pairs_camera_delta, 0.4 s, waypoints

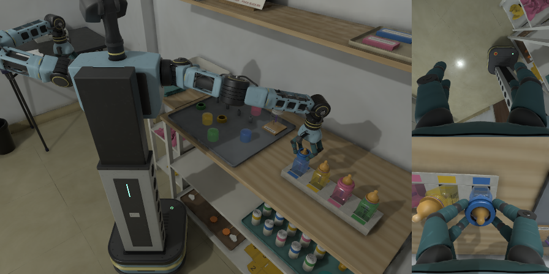R 398 63 1132, 0 78 63, -67 -46 58, 38, tips 19 -27 131, 19 27 131, -19 27 131, -19 -27 131. L -678 -342 1394, 0 78 62, 100 0 0, 112, tips 19 66 131, 19 -66 131, -19 -66 131, -19 66 131. Base. Camera 893, 0 -78 -62

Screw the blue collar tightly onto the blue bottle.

R: position x=+0 y=+5 z=+4 grip=-15 thumb thumb_x=+0 thumb_y=+14 thumb_z=-4 index index_x=+1 index_y=-23 index_z=-8 middle middle_x=+1 middle_y=-23 middle_z=-8 ring ring_x=+1 ring_y=+21 ring_z=-6 | L: position x=+0 y=+0 z=+0 | base forward=+0 left=+0 turn_left=+0.0
